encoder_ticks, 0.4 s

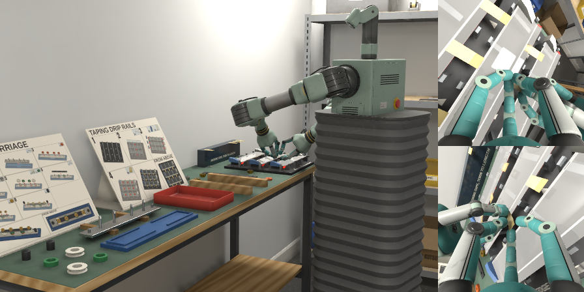R joints 70 24 -117 128 35 -109 -38, 466 -43 41, 79 19 -59, -57 -15 -81, 17, tips 0 -15 147, 16 9 147, -13 8 146. L joints 68 26 -87 91 -108 58 -53, 506 -31 36, 2 -60 -80, -11 -80 59, 1, tips 0 9 146, 11 2 146, 0 -5 145. Torso joints 436. Base. Camera -1116 2051 505, 68 -72 -16, -73 -69 0
2842,2319,712,3503,2441,803,1613,17,0,-15,147,16,9,147,-13,8,146,2821,2340,1053,3078,816,2713,1441,1,0,9,146,11,2,146,0,-5,145,436,0,0,2048

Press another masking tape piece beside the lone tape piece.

2828,2327,719,3537,2454,757,1626,16,0,-16,147,14,8,147,-14,8,146,2821,2340,1053,3078,816,2713,1441,0,0,6,145,7,3,145,0,-3,144,436,0,0,2048
